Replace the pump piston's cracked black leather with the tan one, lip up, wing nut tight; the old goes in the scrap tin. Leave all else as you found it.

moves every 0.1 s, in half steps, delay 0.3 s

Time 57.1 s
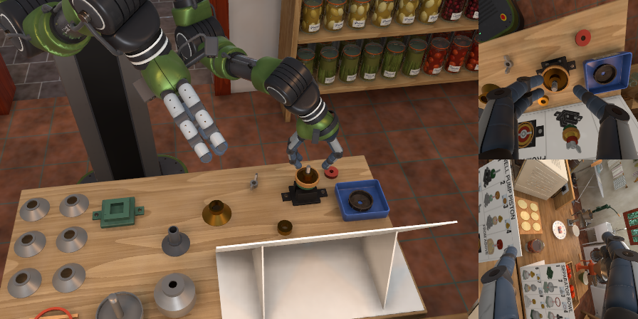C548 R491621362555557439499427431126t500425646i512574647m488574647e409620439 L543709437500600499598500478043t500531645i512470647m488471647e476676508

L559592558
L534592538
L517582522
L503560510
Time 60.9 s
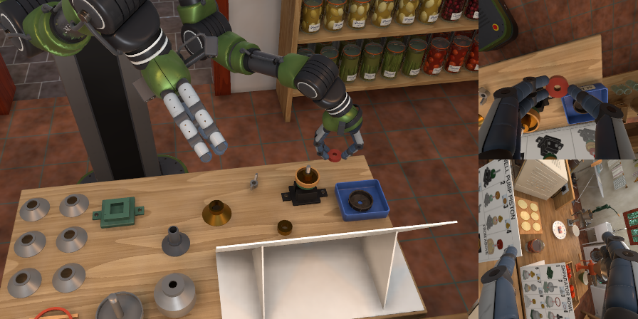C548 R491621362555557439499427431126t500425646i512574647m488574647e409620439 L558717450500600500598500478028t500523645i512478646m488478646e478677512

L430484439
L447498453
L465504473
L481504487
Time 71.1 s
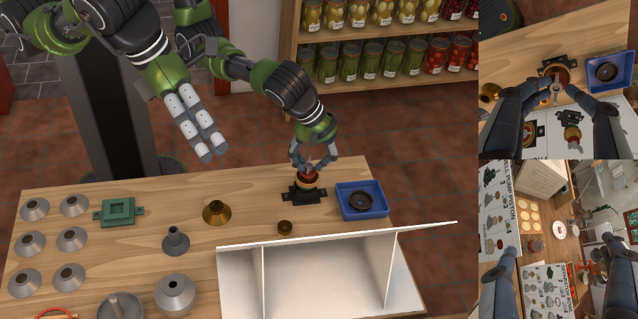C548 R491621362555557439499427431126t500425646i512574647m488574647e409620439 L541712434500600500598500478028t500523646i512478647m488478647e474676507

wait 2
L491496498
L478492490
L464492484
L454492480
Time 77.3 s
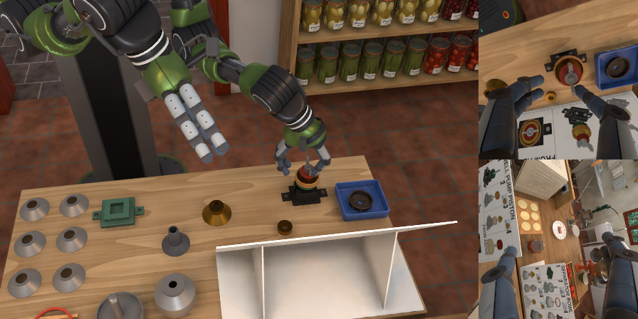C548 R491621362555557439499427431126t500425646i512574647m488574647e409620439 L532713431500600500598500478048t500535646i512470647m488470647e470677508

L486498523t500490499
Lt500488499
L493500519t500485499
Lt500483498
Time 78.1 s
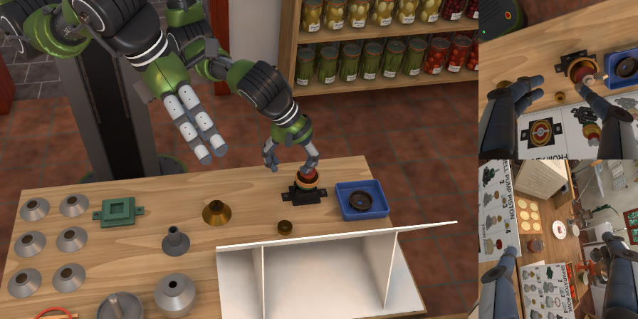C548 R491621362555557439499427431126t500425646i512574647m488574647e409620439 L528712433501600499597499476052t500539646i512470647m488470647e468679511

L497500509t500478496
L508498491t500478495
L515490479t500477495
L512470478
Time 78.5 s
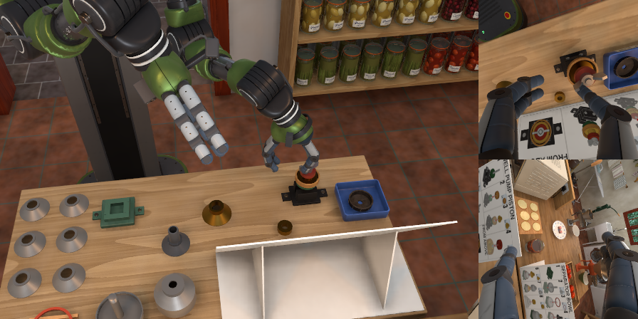C548 R492621362555557439499427431126t500425646i512574647m488574647e409620439 L528712433501600498597499476050t500537646i512470647m488470647e468679511

L509450495t500493497i500494500m500494500
L512432532t500510501i500487500m500487500
L520424567t500523503
L526420595t500523503
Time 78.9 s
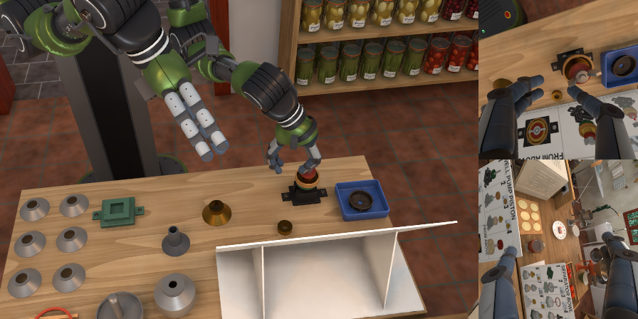C548 R491621363555557439499427432126t500425646i512574647m488574647e409620439 L530710431500600500597500478030t500517642i512470647m488470647e471677507

L530424608t500517502
L530432614
L529444610
L523458593
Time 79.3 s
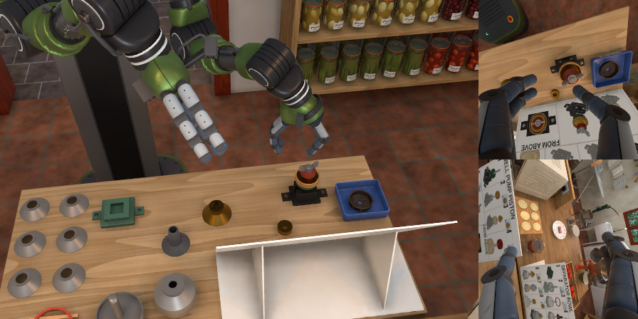C548 R491621362555557439499427431126t500425646i512574647m488574647e409620439 L534698441500600499598500478062t500538645i512458647m488458647e472678511

L517472570
L508484541
hold
hold
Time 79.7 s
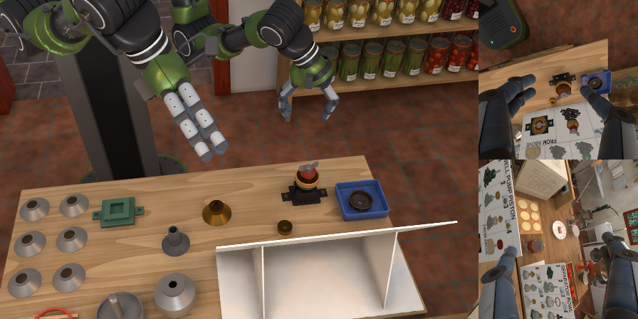C548 R491621362555557439499427432126t500425646i512574647m488574647e409620439 L539689458500600499598500478069t500543646i512457647m488457647e472679517

hold
hold
hold
hold
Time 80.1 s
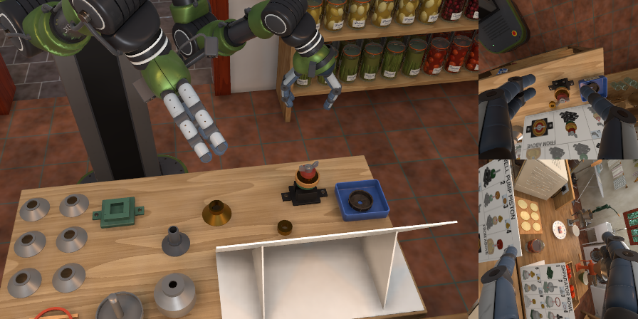C548 R491621362555557439499427431126t500425646i512574647m488574647e409620439 L540688461500600500598500478069t500543646i512457647m488457647e472680517

hold
hold
hold
hold
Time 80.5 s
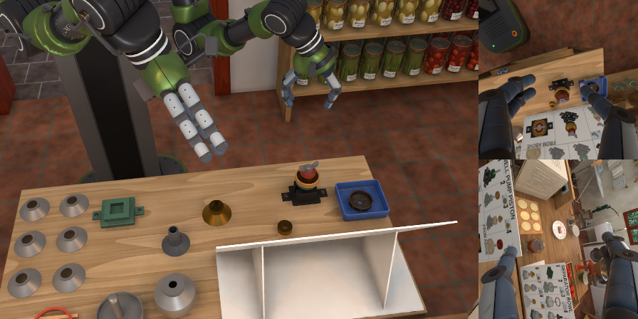C548 R491621362555557439499427432126t500425646i512574647m488574647e409620439 L540688461500600500598500478069t500543646i512457647m488457647e472680517

hold
hold
hold
hold
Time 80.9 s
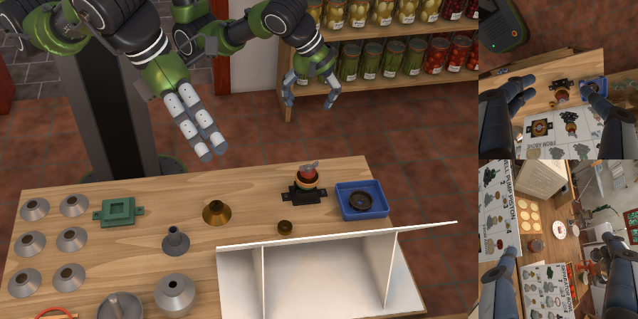C548 R491621362555557439499427431126t500425646i512574647m488574647e409620439 L540688461500600500598500478069t500543646i512457647m488457647e472680517

done
